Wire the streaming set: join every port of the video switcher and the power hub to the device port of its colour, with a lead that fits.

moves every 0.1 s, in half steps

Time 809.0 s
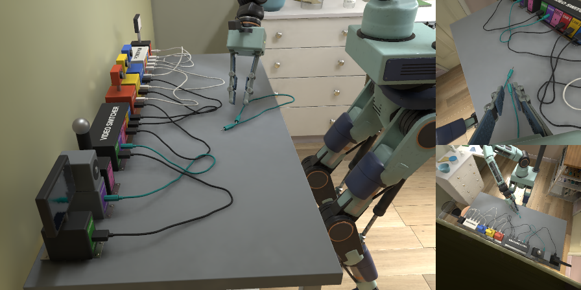C530 R511613499485582444403500525024e565503593

R500500500
hold
hold
R499510496500500500495
R499524494500502498500
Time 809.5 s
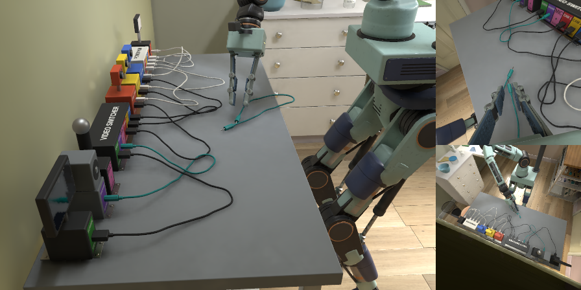C530 R511614499486582444403500525024e565503593

R499536494
R497538494502502498500
R499532496502502498500
R500522498
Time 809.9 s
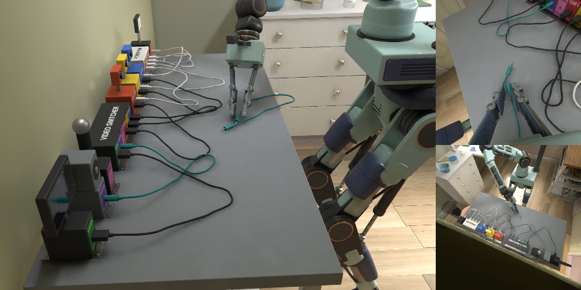C530 R511622498486583445404502527019e559505589

R502512500
R500504500
hold
R500502500500500500481
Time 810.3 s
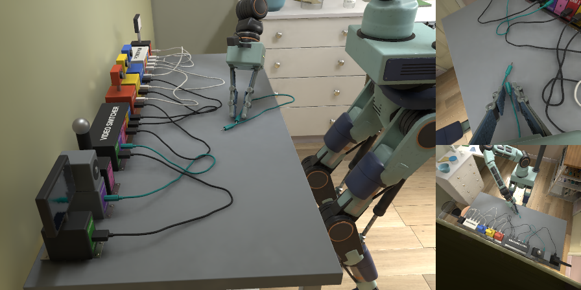C530 R511623498486582445404501527019e558505588

hold
hold
hold
hold
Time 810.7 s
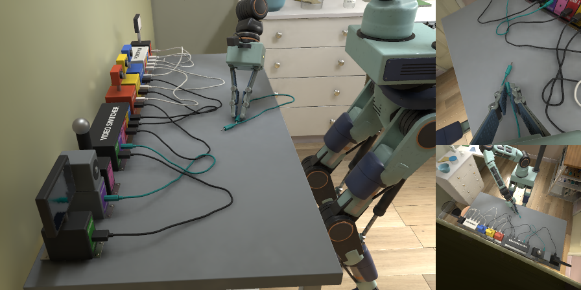C530 R511623498486582445404501527010e558505588

hold
R500482500
R500458500
R496432497500502500500
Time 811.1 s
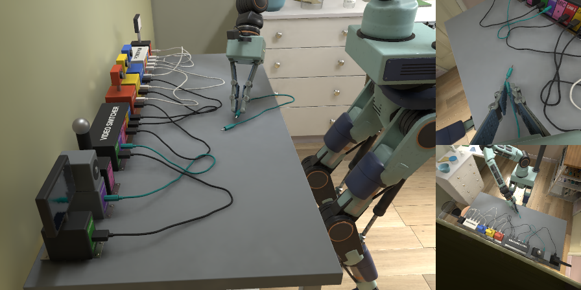C530 R511619497486583445404501527010e560503589

R489418492500508500500
R473432478500520500500
R457460464500532500500
R449484459500536500500
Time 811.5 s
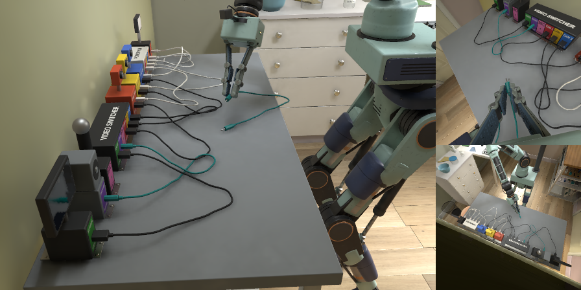C530 R504605492477583449410501544010e563490580

R449496461500538500500
R449500461500540500500
R447498460500540502500
R449496463502538502500
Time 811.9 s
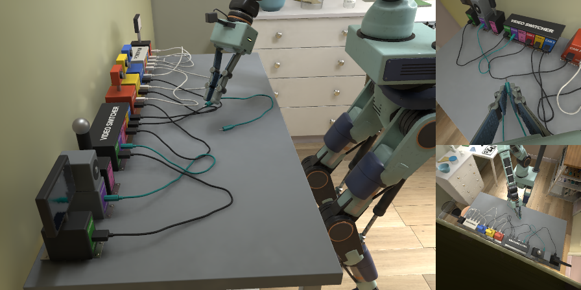C530 R494605484465583456424502565010e557477553

R449498463502538500500
R449498463502538500500
R449498463502538500500
R451498463502538502500
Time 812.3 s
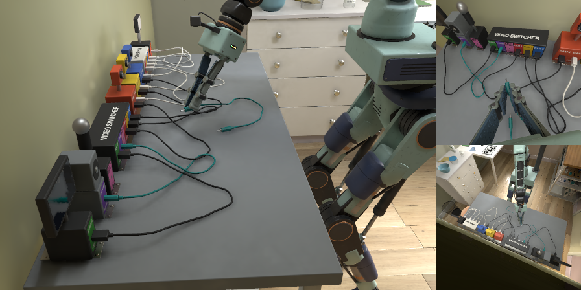C530 R481604475453583470449502586010e557473524

R451500463502538502500
R449502463502538500500
R449504463502538500500
R449506461502538500500
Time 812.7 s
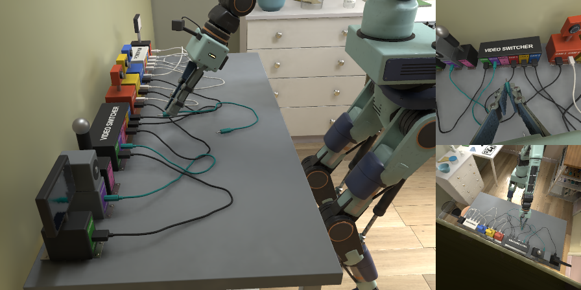C530 R471604467447583482471502596010e560477498

R449508461502538500500
R448526467502532500500
R449546473502524500500
R456558486502512500500
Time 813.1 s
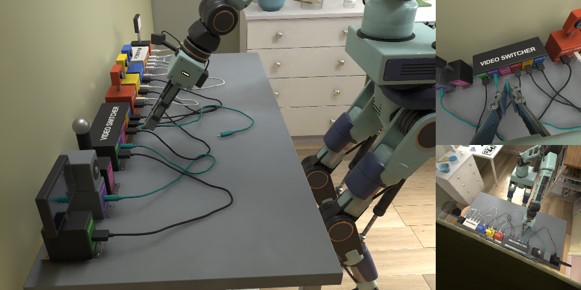C530 R460609459444583496495501600010e562491476

R466554497
R477538505
R488516502500500500500
R494504501
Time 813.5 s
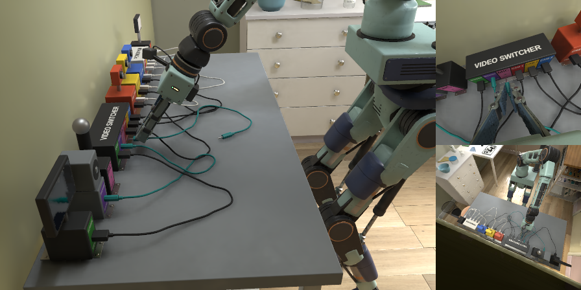C530 R454616459444583498497501600010e557499473

hold
hold
R502502500
hold
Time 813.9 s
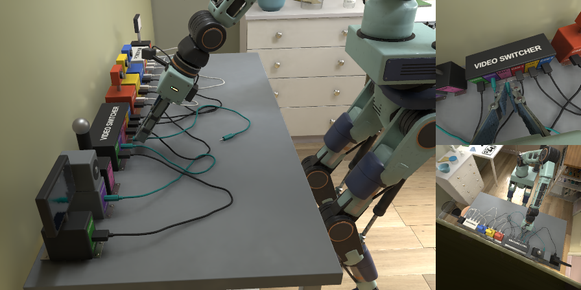C530 R454616459444583498497501600010e557499473

hold
hold
hold
hold
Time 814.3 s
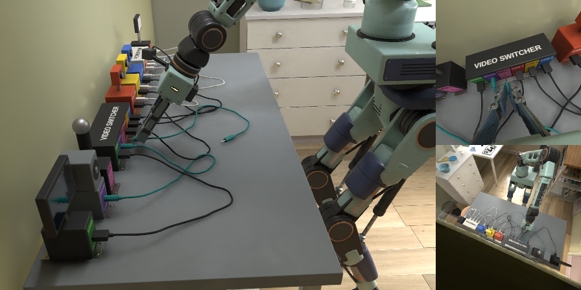C530 R454617459444583498497500600010e557499473

hold
hold
hold
hold
